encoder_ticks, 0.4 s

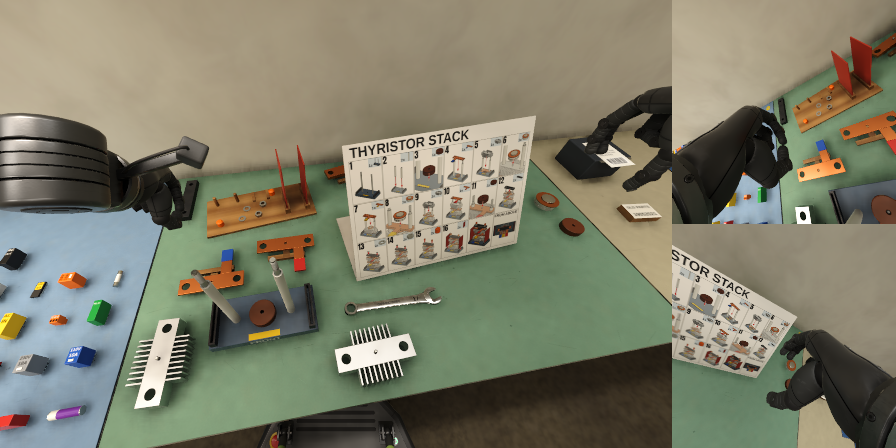R joints 107 87 -73 116 -94 84 -150, 408 -405 315, 0 1 -100, 100 0 0, 63, tips 15 8 125, 23 86 125, 7 86 125, -10 40 66, -21 39 60. L joints -23 127 32 140 71 -68 103, 384 258 222, 2 0 -100, -93 -37 -2, 0, tips 17 -39 104, 21 -55 106, 7 -43 66, -10 -41 59, -21 -40 53. Torso joints 259. Base. Head 0 48. Camera 104 -2 561, 62 0 -79, 0 -100 0
3267,3032,1216,3365,974,3005,337,63,15,8,125,23,86,125,7,86,125,-10,40,66,-21,39,60,1791,3498,2412,3641,2854,1279,3217,0,17,-39,104,21,-55,106,7,-43,66,-10,-41,59,-21,-40,53,259,0,0,2048,2048,2594

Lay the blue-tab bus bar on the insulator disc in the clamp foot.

3267,3032,1216,3365,974,3005,337,63,15,8,125,23,85,125,6,85,125,-10,40,66,-21,39,60,1834,3373,2336,3671,2751,1383,2991,31,15,-14,107,17,-80,108,6,-43,74,-10,-40,65,-21,-39,60,259,0,0,2048,2049,2594
